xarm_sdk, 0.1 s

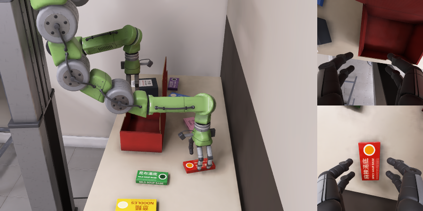R 539 -149 44, 0 0 -100, -17 98 0, 80, tips 18 -48 147, 18 48 147, -18 48 147, -18 -48 147. L 277 180 189, 0 0 -100, 0 -100 0, 80, tips 18 48 147, 18 -48 147, -18 -48 147, -18 48 147. Base. Camera 319 -1192 929, 5 85 -52, 100 -5 0
right.set_servo_cartesian([538.6, -148.5, 44.0, -179.8, 0.0, -169.9])
right.set_gripper_position(539)
right.move_thumb(18.4, -48.1, 146.9)
right.move_index(18.4, 47.9, 146.8)
right.move_middle(-18.4, 47.9, 146.8)
right.move_ring(-18.4, -47.9, 146.8)
left.set_servo_cartesian([277.5, 180.3, 188.9, -180.0, 0.1, 0.0])
left.set_gripper_position(540)
left.move_thumb(18.4, 48.2, 146.5)
left.move_index(18.4, -47.9, 146.5)
left.move_middle(-18.4, -47.9, 146.5)
left.move_ring(-18.4, 47.9, 146.5)
base.move(0.0, 0.0, 0.0)

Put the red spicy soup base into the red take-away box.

right.set_servo_cartesian([539.7, -147.6, 20.8, -179.9, 0.3, -169.9])
right.set_gripper_position(541)
right.move_thumb(18.4, -48.4, 147.2)
right.move_index(18.4, 48.2, 146.8)
right.move_middle(-18.4, 48.2, 146.8)
right.move_ring(-18.4, -48.2, 146.8)
left.set_gripper_position(545)
left.move_thumb(18.4, 49.1, 146.7)
left.move_index(18.4, -48.0, 146.1)
left.move_middle(-18.4, -48.0, 146.1)
left.move_ring(-18.4, 48.0, 146.1)
base.move(0.1, 0.0, 0.0)
